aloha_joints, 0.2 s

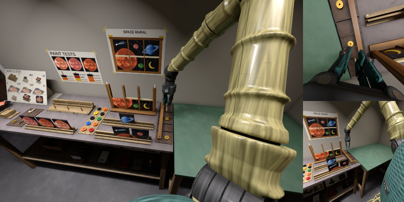R joints 158 34 -20 111 -29 -41 66, 578 -558 139, -3 7 -100, 97 25 -1, 21. Torso joints 617. Base. Head -38 37. Camera 118 -54 661, 63 -49 -60, -62 -79 0
[2.751, 0.599, -0.345, 1.944, -0.512, -0.722, 1.154, 0.19, 0.617, 0.000, 0.000, 0.000, -0.664, 0.646]

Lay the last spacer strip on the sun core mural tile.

[2.677, 0.684, -0.285, 1.825, -0.581, -0.778, 1.015, 0.19, 0.616, 0.000, 0.000, 0.000, -0.663, 0.646]
